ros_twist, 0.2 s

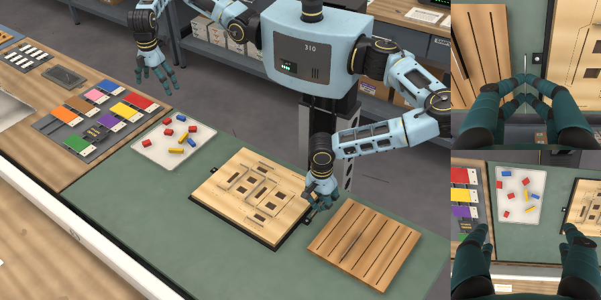R 379 -377 295, 0 0 -100, 0 100 0, 112, tips 19 -66 131, 19 66 131, -19 66 131, -19 -66 131. L 389 218 70, -3 1 -100, -8 -100 -1, 0, tips 18 5 130, 19 -7 130, -19 -6 131, -19 5 130. Base. Camera 1202 594 1124, -55 -48 -68, -58 81 -10

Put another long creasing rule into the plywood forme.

right_twist: {linear: {x: 0.000, y: -0.002, z: -0.001}, angular: {x: 0.00, y: 0.00, z: 0.00}}
right_gripper: {position: 0.112}
right_thumb: {thumb_x: 0.000, thumb_y: 0.000, thumb_z: 0.000}
right_index: {index_x: 0.000, index_y: 0.000, index_z: 0.000}
right_middle: {middle_x: 0.000, middle_y: 0.000, middle_z: 0.000}
right_ring: {ring_x: 0.000, ring_y: 0.000, ring_z: 0.000}
left_twist: {linear: {x: 0.026, y: -0.225, z: -0.003}, angular: {x: 0.02, y: 0.03, z: 0.00}}
left_gripper: {position: 0.000}
left_thumb: {thumb_x: 0.000, thumb_y: 0.000, thumb_z: 0.000}
left_index: {index_x: 0.000, index_y: 0.000, index_z: 0.000}
left_middle: {middle_x: 0.000, middle_y: 0.000, middle_z: 0.000}
left_ring: {ring_x: 0.000, ring_y: 0.000, ring_z: 0.000}
cmd_vel: {linear: {x: 0.000, y: 0.000}, angular: {z: 0.00}}
